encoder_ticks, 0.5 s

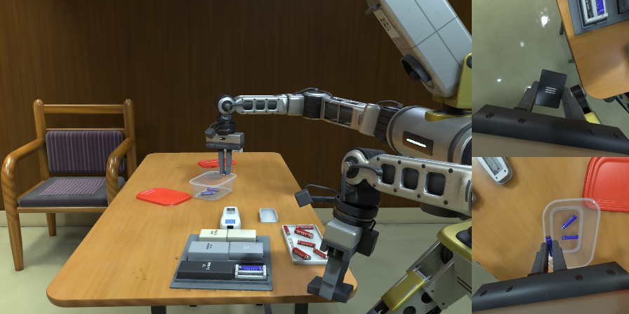R joints 102 66 -102 73 -85 91 -60, 476 -472 85, 0 0 -100, 91 -40 0, 9. L joints 104 63 -103 134 83 -79 33, 358 207 65, 20 -4 -98, -61 -79 -9, 45. Torso joints 228. Base. Camera 593 825 438, -11 -97 -23, -99 12 0
3213,2797,890,2879,1082,3082,1371,9,3229,2764,871,3571,2998,1151,2429,45,228,0,0,2048

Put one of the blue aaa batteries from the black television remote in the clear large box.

3179,2799,851,2783,1097,3022,1268,6,3230,2764,872,3570,3000,1150,2428,35,227,0,0,2048
